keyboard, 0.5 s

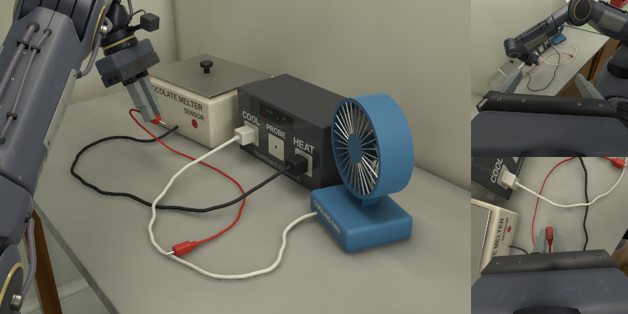R -167 404 971, 35 92 -17, -44 0 -90, 13. L -500 136 852, 89 46 -1, -18 34 -92, 110. Camera 1347, -2 46 89, 100 4 0

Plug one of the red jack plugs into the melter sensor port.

R> d15 f17 w34 k1 q40 l10 x13
